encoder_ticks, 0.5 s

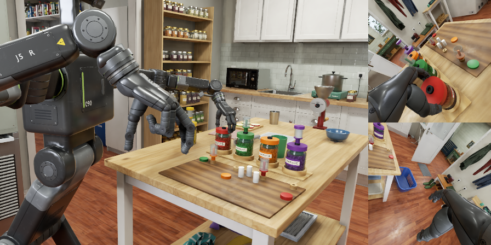R joints 71 81 -48 115 86 -77 18, 414 -365 316, 0 0 -100, 97 26 0, 91, tips 15 -6 124, 24 100 125, 6 100 125, -10 41 66, -21 39 60. L joints 60 77 -66 55 124 -68 -74, 428 598 130, 1 0 -100, -76 64 -1, 72, tips 18 -4 124, 23 -92 125, 5 -90 125, -10 -43 56, -22 -42 51. Torso joints 383. Base. Camera 596 -880 480, -24 95 -21, 97 25 3
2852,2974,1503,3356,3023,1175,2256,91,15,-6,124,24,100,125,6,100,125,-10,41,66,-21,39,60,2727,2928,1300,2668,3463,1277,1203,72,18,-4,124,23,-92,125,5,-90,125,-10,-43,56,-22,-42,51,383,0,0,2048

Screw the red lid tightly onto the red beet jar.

2852,2973,1503,3356,3023,1174,2256,91,15,-6,125,24,100,125,6,100,125,-10,41,66,-21,39,60,2730,2919,1307,2653,3458,1257,1185,57,19,-55,112,22,-65,123,6,-66,121,-10,-44,55,-21,-42,51,383,0,0,2048
